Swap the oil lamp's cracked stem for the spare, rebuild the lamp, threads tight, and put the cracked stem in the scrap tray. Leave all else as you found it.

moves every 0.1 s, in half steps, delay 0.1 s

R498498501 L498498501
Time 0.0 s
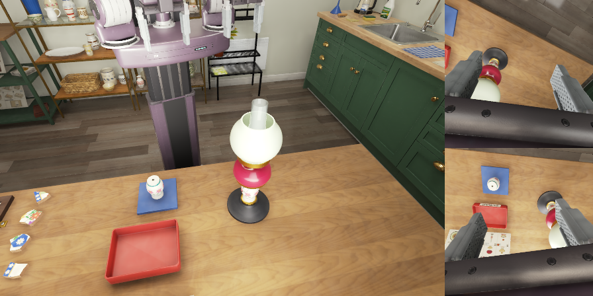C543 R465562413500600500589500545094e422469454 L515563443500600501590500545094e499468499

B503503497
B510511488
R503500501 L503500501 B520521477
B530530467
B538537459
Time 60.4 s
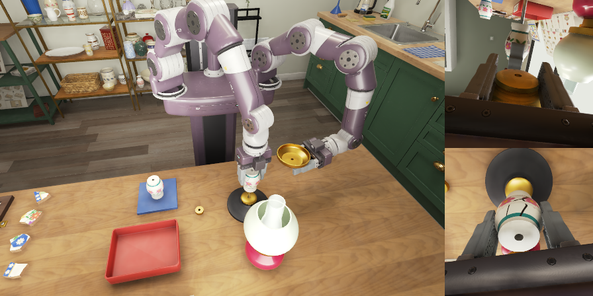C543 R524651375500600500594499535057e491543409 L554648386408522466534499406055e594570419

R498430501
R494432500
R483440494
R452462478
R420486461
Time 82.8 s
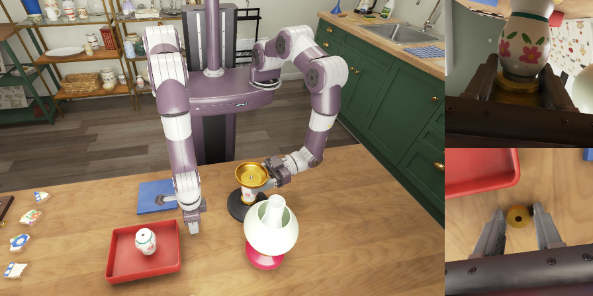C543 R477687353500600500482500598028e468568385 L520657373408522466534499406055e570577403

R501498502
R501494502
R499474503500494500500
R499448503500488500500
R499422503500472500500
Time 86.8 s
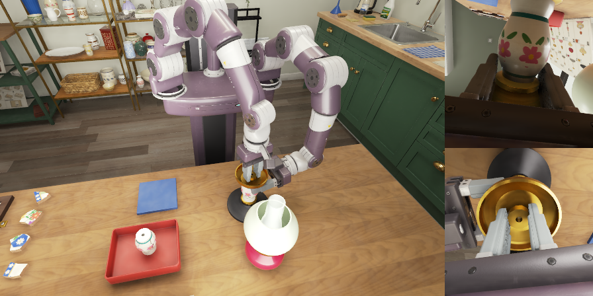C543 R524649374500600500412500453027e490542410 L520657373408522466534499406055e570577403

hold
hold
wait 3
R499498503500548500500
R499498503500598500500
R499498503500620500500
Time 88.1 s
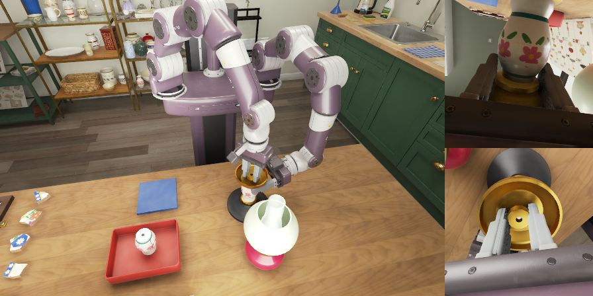C543 R524649374500600500425500566027e490542410 L520657373408522466534499406055e570577403

R501498502500622500500
R501498502500622500500
R503498501500624500500
R502498499500624500500
R502498499499622498500
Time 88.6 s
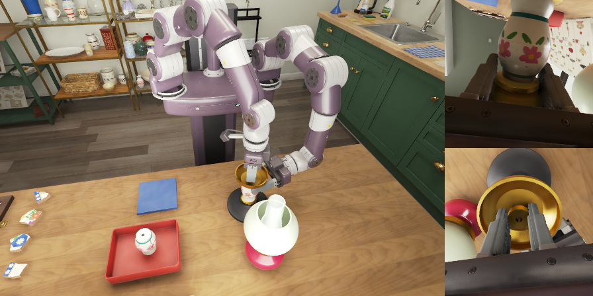C543 R524649375500600500526500596027e490542410 L520657373408522466534499406055e570577403

R502498499499622498500
R502498499499624498500
R501498497497624499500
R499498498498622501500
R499498498498622501500
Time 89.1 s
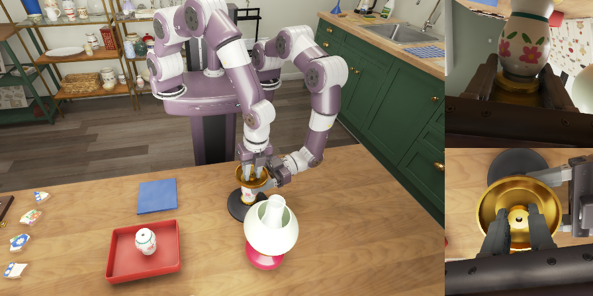C543 R524649375500600501598500519027e490542410 L520657373408522466534499406055e570577403

R499498498498622501500
R499498498498624501500
R497498499498624501500
R497498499498622501500
R497498499498622501500
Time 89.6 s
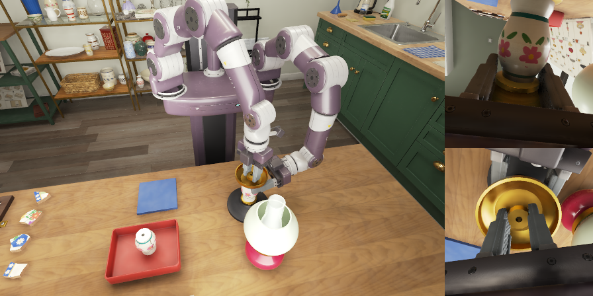C543 R524649375500600501561501421027e490542410 L520657373408522466534499406055e570577403

R497498499498624501500
R497498499500624500500
R496498502500614500500
R496498502501572502500
R496498502501528502500
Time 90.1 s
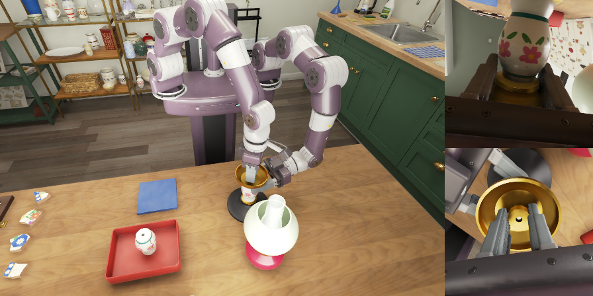C543 R524649374501600501458501409027e490542410 L520657373408522466534499406055e570577403

hold
hold
R496498502500494500514
R496498502500480500500
R498498501500442500500
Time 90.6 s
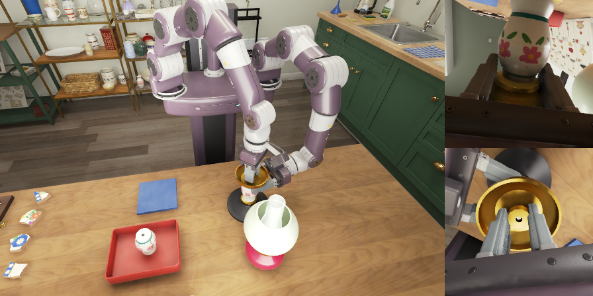C543 R524649374500600501448501415035e490542410 L520657373408522466534499406055e570577403

R499498503500404500500
R499498503500384500500
R499498503500382500500
R499498503500382500500
R498498501499380498500
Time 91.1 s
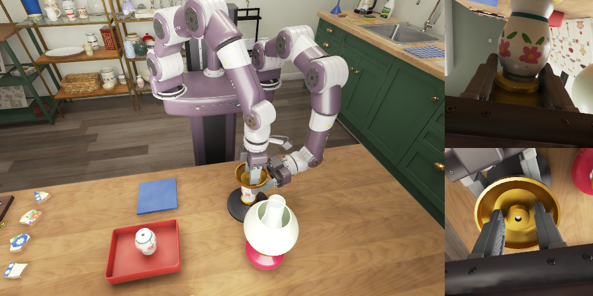C543 R524649374500600501526501404041e490543410 L520657373408522466534499406055e570577403

R498498501499380498500
R498498501500380500500
R497498503500380500500
R499498503500380500500
R499498503500382500500
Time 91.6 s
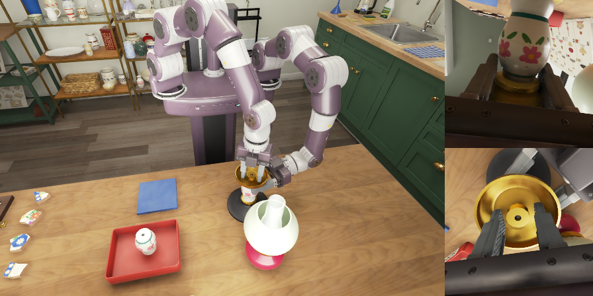C543 R524649374500600500598500479041e490542410 L520657373408522466534499406055e570577403

R499498503500382500500
R496498502500380500500
R496500502500380500500
R499500503500380500500
R499498503500380500500
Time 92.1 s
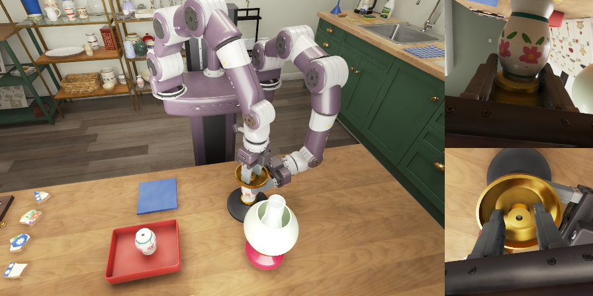C543 R524649374500600500564500576041e490542410 L520657373408522466534499406055e570577403

R499498503500380500500
R498498501500382500500
R498498501500382500500
R498498501499380498500
R499498503499380498500
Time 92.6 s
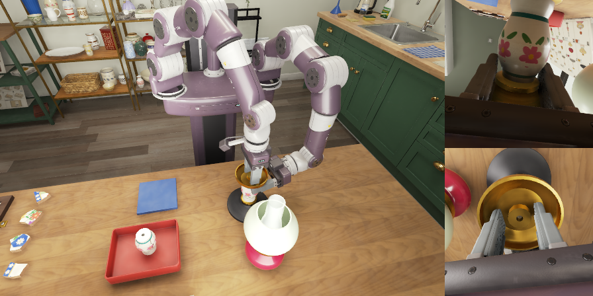C543 R524649374500600501463499593041e490543410 L520657373408522466534499406055e570577403

R499498503500382500500
R499498503500380500500
R498498501499380498500
R496498502499380498500
R497498503500388500478
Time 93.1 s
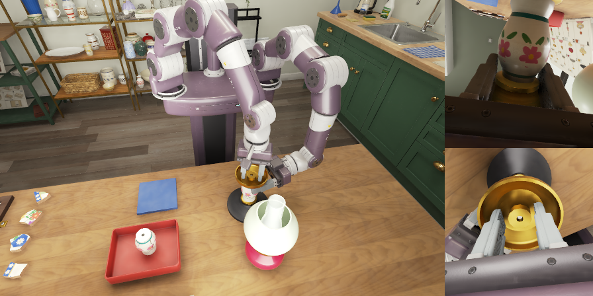C543 R524649374500600501400500510041e490543410 L520657373408522466534499406055e570577403

R499498503500424500500
hold
R498498501499536498500
R499498503500592500500
R499498503500618500500
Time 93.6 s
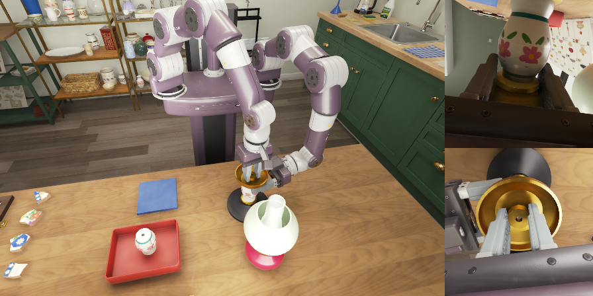C543 R524649374500600501406501465027e490543410 L520657373408522466534499406055e570577403

R499498503498622501500
R499498503500622500490
R501498502500622500500
R501498502500622500500
R501498502500622500500
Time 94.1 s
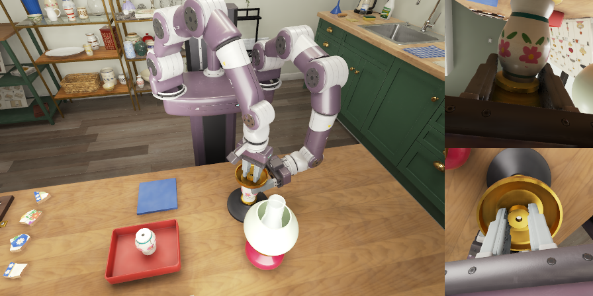C543 R524649374500600500426500567027e490542410 L520657373408522466534499406055e570577403

R501498502500622500500
R500498500500622500500
R500498500500622500500
R500498500500622500500
R500498500500622500500
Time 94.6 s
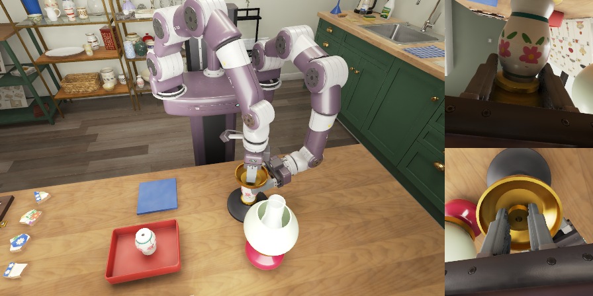C543 R524649375500600500527500596027e490542410 L520657373408522466534499406055e570577403

R500498500500622500500
R500498500500622500500
R500498500500622500500
R500498500500622500500
R500498500500622500500
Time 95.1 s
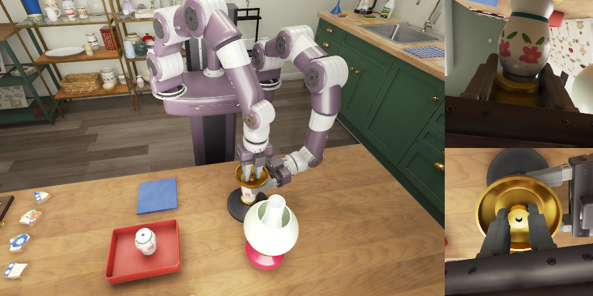C543 R524650375500600500598500519027e490542410 L520657373408522466534499406055e570577403

R499498498500622500500
R499498498500622500500
R497498499500622500500
R498498501500622500500
R498498501500622500500
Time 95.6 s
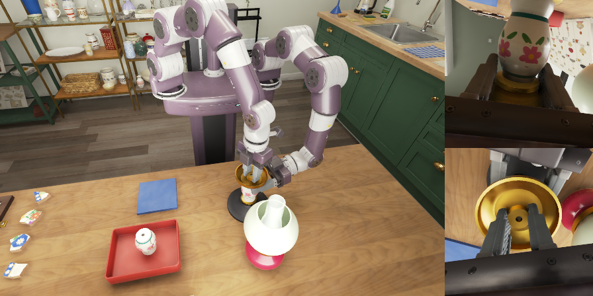C543 R524650375500600500561500421027e490543410 L520657373408522466534499406055e570577403

R498498501500622500500
R498498501500622500500
R498498501500614500500
R498498501500572500500
R498498501500528500500
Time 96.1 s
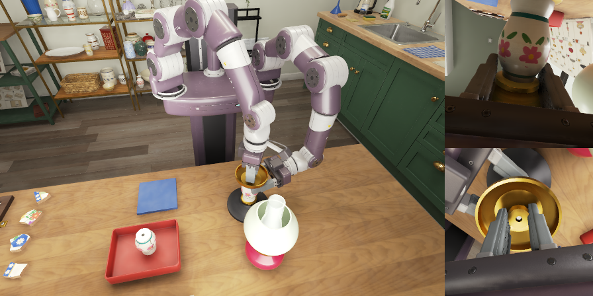C543 R524650374500600500458500409027e490543410 L520657373408522466534499406055e570577403

hold
hold
R498498501500494500514
R498498501500480500500
R498498501500442500500
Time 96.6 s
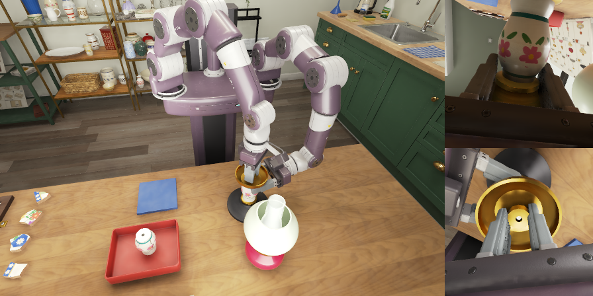C543 R524650374500600500448500414029e490543410 L520657373408522466534499406055e570577403

R497498503500404500500
R497498503500386500500
R499498503500382500500
R499498503500380500500
R499498503500380500500
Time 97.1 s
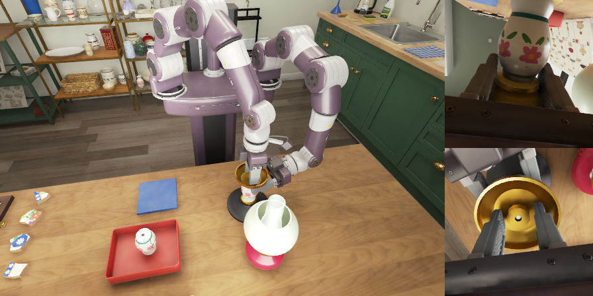C543 R524650374500600500526500403041e490543410 L520657373408522466534499406055e570577403

R498500501500380500500
R498500501500380500500
R498498501500382500500
R497498503500382500500
R497498503500380500500
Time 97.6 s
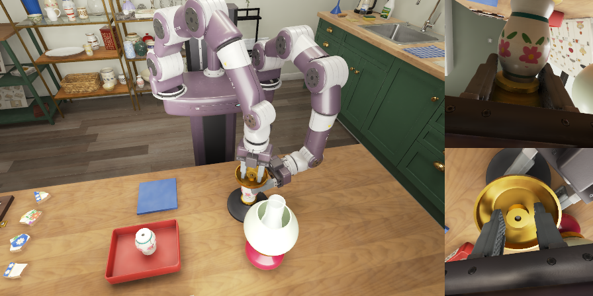C543 R524650374500600500598500478041e490543410 L520657373408522466534499406055e570577403

R499498503500380500500
R498498501500380500500
R498498501500380500500
R499498503500382500500
R499498503500382500500
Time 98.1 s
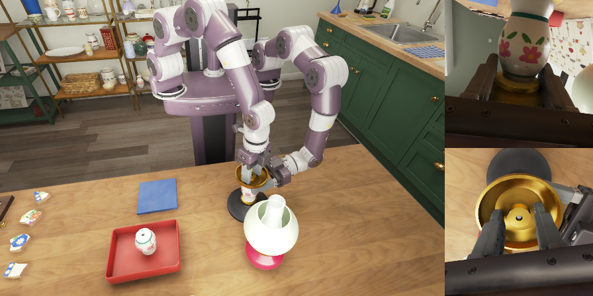C543 R524650374501600500564500577041e490543410 L520657373408522466534499406055e570577403

R499498503500380500500
R498498501500380500500
R498498501500380500500
R499498503500380500500
R499498503500382500500
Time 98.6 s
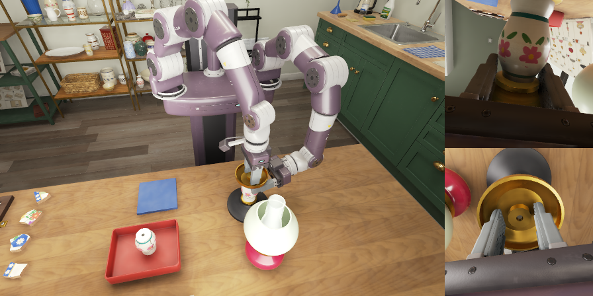C543 R524650374500600501462500593041e490543410 L520657373408522466534499406055e570577403

R499498503499382498500
R496498502499380498500
R496498502499380498500
R498498501500380500500
R499498503500388500478
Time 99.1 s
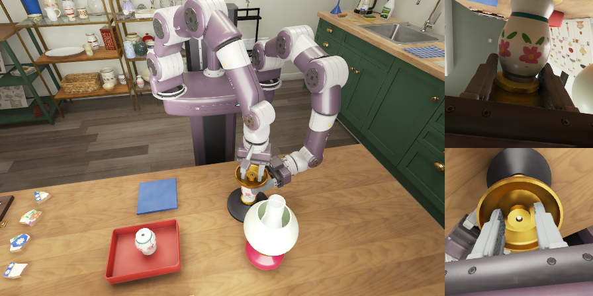C543 R524650374501600501400500510041e490543410 L520657373408522466534499406055e570577403

R499498503499424498500
hold
R499498503500536500500
R499498503500592500500
R499500503500618500500
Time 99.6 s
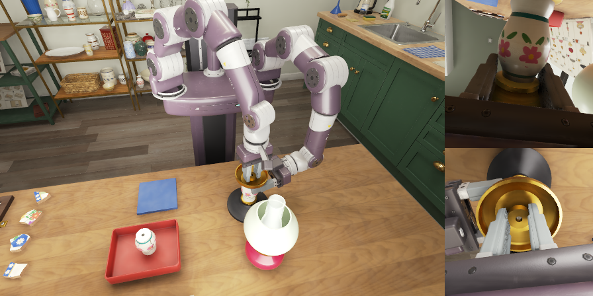C543 R524650374500600501406501465027e490543410 L520657373408522466534499406055e570577403

R499500503500622500500
R499500503500622500500
R499500503500624500500
R501500502500622500500
R501500502501622502500
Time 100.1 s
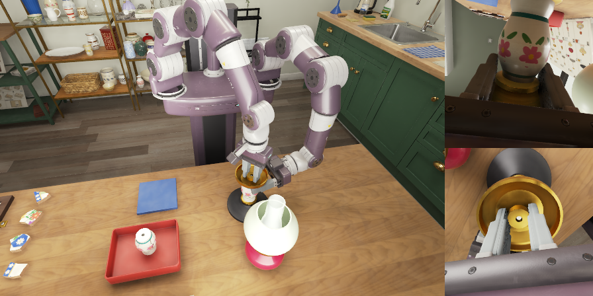C543 R524650374501600500426501567027e490543410 L520657373408522466534499406055e570577403

R501498502501622502500
R501498502500624500500
R500498500500624500500
R500498500500622500500
R500498500500622500500
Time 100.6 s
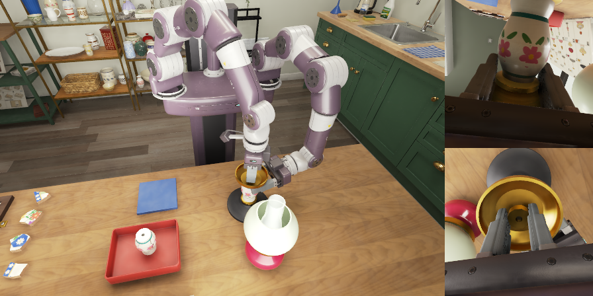C543 R524650375500600500527500596027e490543410 L520657373408522466534499406055e570577403

R500498500498622501500
R500498500498624501500
R500498500498624501500
R499500498498622501500
R499500498498622501500
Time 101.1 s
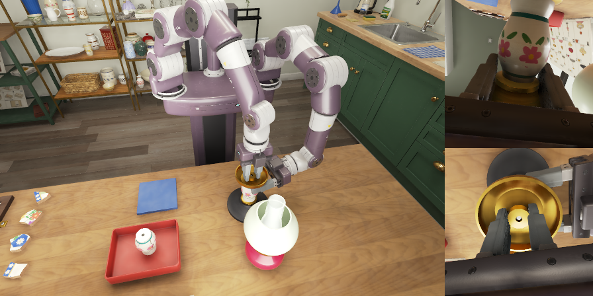C543 R524650375500600501598500519027e490543410 L520657373408522466534499406055e570577403

R499500498498622501500
R499500498498622501500
R497500499500622500500
R497500499500624500500
R497500499500624500500
